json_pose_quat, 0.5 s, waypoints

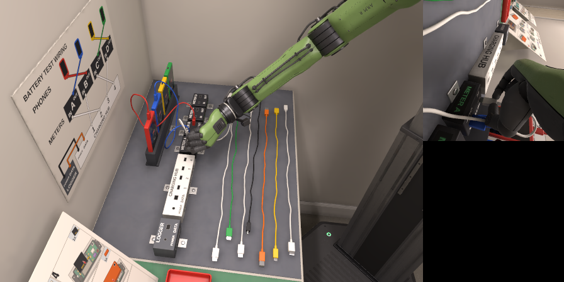R 413 -519 55, 62 -62 -48, 73 68 5, 2, tips 17 34 106, 18 57 109, 7 45 64, -10 42 57. Base. Camera 794 96 824, -42 -54 -73, -79 61 0
{"arm": {"position": [0.413, -0.519, 0.055], "rotation": [0.475, 0.355, 0.785, -0.181], "gripper": 0.002, "thumb": [0.017, 0.034, 0.106], "index": [0.018, 0.057, 0.109], "middle": [0.007, 0.045, 0.064], "ring": [-0.010, 0.042, 0.057]}, "base": [0.000, 0.000, 0.000]}

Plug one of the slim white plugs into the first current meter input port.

{"arm": {"position": [0.412, -0.519, 0.054], "gripper": 0.000, "thumb": [0.019, 0.043, 0.101], "index": [0.020, 0.047, 0.103], "middle": [0.007, 0.045, 0.062], "ring": [-0.010, 0.043, 0.056]}}
